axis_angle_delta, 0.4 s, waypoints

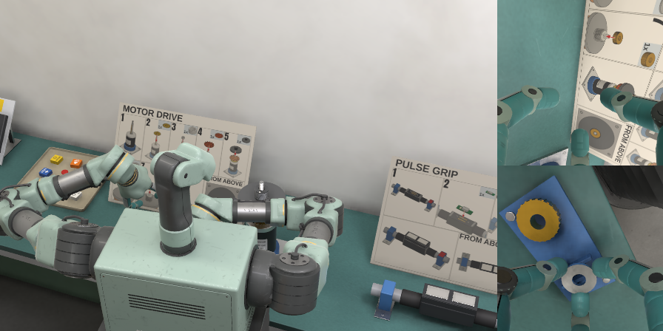R 352 42 830, 0 0 -100, -38 92 0, 27, tips 0 -22 146, 18 10 145, -18 11 146. L 502 259 960, 54 -6 -84, 73 53 43, 43, tips 0 29 147, 26 -15 147, -26 -15 146. Base. Camera -916 -350 2258, 76 17 -62, 22 -98 -1

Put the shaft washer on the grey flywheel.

right position: 0.5 -2.8 12.5; rotation: -0.83 0.52 -0.21 0.1; gripper: 1.2; thumb: 0.0 0.5 -0.2; index: -0.6 -0.3 -0.3; middle: 0.6 -0.5 -0.3
left position: 0.0 0.0 0.0; gripper: 4.3; thumb: 0.0 -0.1 0.0; index: 0.0 0.0 0.0; middle: 0.0 0.0 0.0
base: 0.0 0.0 0.0
